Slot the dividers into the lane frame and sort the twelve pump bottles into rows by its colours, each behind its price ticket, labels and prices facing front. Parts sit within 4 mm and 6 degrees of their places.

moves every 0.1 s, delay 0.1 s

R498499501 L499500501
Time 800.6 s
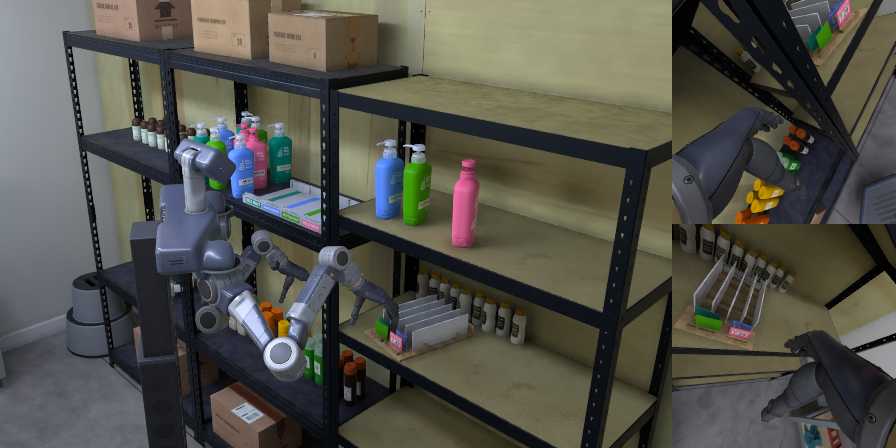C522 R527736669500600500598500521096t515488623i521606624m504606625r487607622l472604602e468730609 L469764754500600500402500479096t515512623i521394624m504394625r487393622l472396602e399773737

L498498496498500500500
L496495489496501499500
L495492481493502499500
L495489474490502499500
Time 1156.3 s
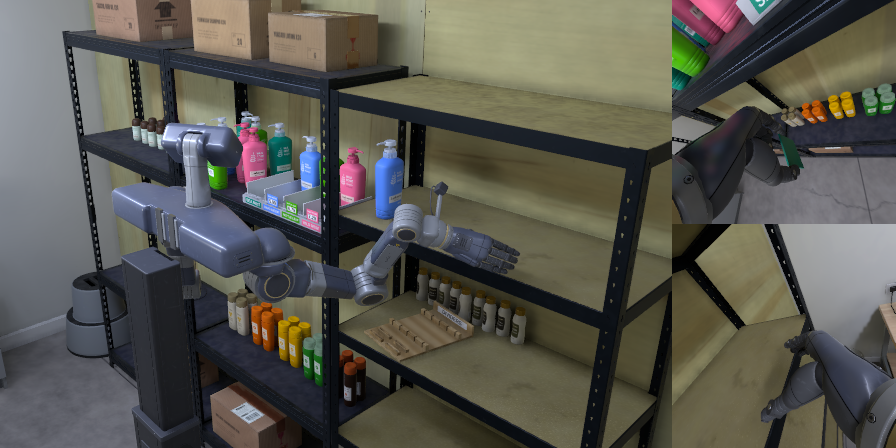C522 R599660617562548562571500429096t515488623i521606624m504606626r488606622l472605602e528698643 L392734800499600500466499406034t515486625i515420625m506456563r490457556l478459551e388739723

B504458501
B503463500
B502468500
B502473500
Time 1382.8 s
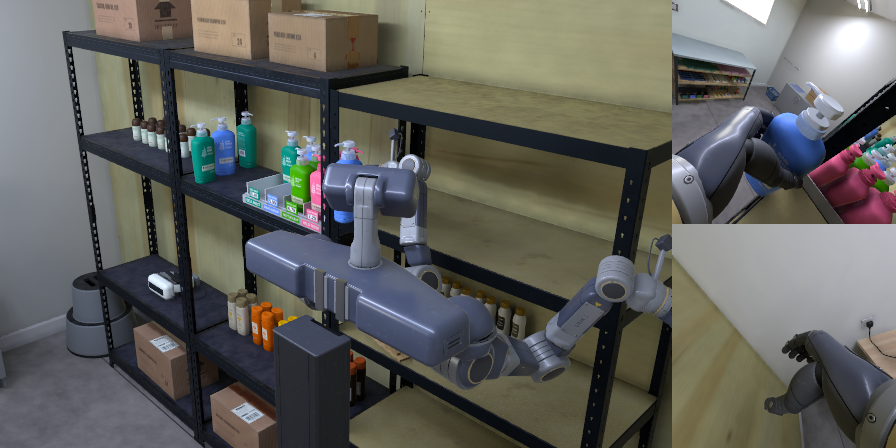C522 R687660529580548536541500409077t515500624i521593625m504592626r487593622l473593608e614703569 L506644710470541586594500533080t513501625i520406625m503404625r487405621l473406608e553693636

L482517501500504500500
L480527506500506500500
L476533507500508500500
L475535507500508500500
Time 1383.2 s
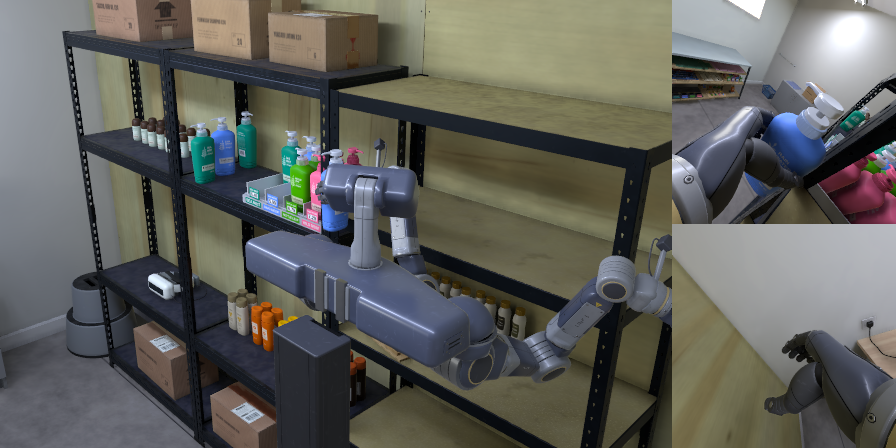C522 R687660529580548536541500409077t515500624i521593625m504592626r487593622l473593608e614703569 L498655711477541588597500525080t514501625i520406625m503404625r487406621l473406608e550703635

L476534506500508500500e490527492
L478530506501509500500e491522492
L482524504501510500500
L487518502500508500500
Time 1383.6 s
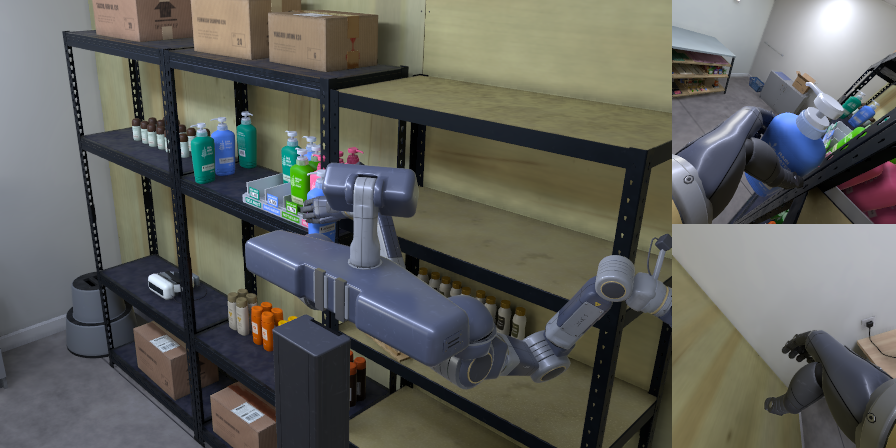C522 R686660529580548536541499409077t515500624i521593625m504592626r487593622l473593608e614703569 L489670715490540591599500512080t514501625i520406625m503404625r487406621l473406608e545714632

L490512501500506500500
L494506500
hold
Lt506456495m500510500
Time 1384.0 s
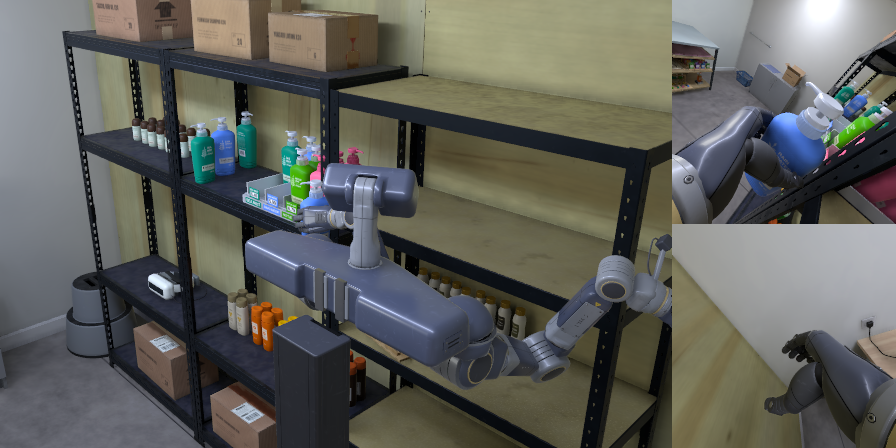C522 R687660529580548536541499409077t515500624i521593625m504592626r487593622l473593608e614703569 L486675717496540591600500504080t514501625i520406625m503404625r487406621l473406608e544716631

hold
hold
hold
L500497497
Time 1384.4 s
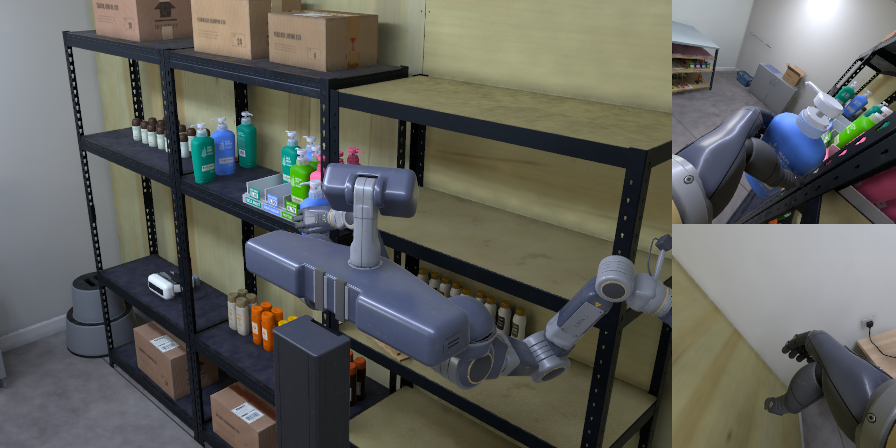C522 R687660529580548536541500409077t515500624i521593625m504592626r487593622l473593608e614703569 L486675717496541591600500504080t515501625i520406625m503404625r487406621l473406608e544716631

hold
hold
hold
B499502500
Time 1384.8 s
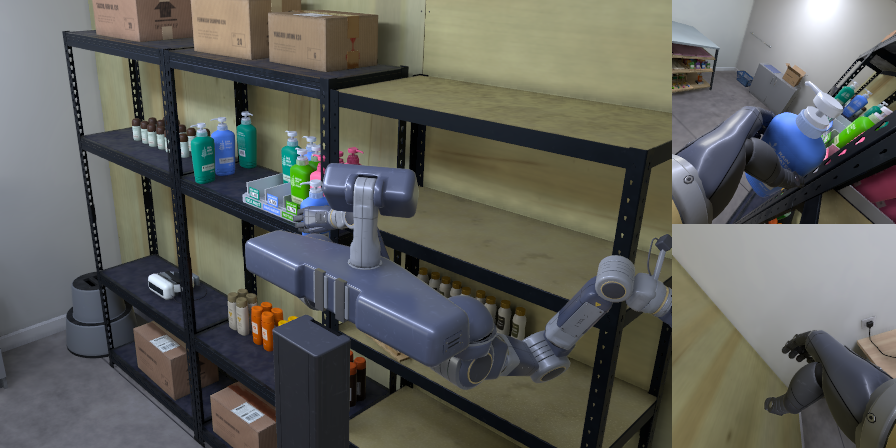C522 R687660529580548536541499409077t515500624i521593625m504592626r487593622l473593608e614703569 L486675716496541591600500504080t515501625i520406625m503404625r487406621l473406608e544716631

B498508500
B496516500
B493525499
B491533499
